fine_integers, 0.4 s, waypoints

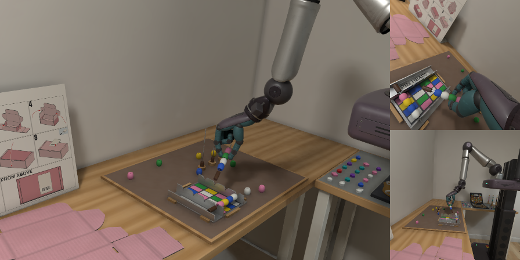R 478 125 131, -2 6 -100, 93 37 0, 5, tips 16 33 124, 16 61 125, 7 45 63, -10 43 56, -22 42 51. Base. Camera -160 971 593, 63 -69 -35, -71 -69 9
47806,12468,13085,-17391,-25524,-545,527,1554,3284,12407,1556,6118,12479,680,4505,6293,-1001,4321,5582,-2157,4163,5084,0,0,0

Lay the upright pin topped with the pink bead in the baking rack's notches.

45493,16576,9419,-18913,-21468,-3321,0,1707,4590,12004,1724,4975,12104,674,4454,6355,-1034,4267,5593,-2076,4087,5167,-36,-33,0
